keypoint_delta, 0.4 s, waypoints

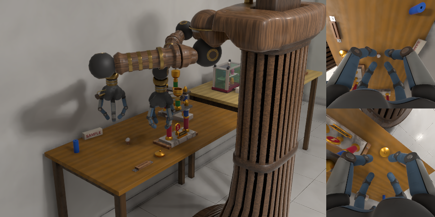R -15 812 1905, 1 100 1, -79 1 -61, 67, tips 0 -44 179, 44 0 179, 1 44 179, -44 0 179. L -271 795 1963, 0 100 0, -99 0 -15, 40, tips 0 30 179, 29 0 178, 0 -30 178, -30 0 179. Base. Camera 1713, 0 36 93, 100 1 0

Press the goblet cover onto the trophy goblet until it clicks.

R491618481497500491498498505t500500500i500499500m501500500r500500500 L500500500495499500504499501t500500500i500500500m500500500r500500500 B500500500
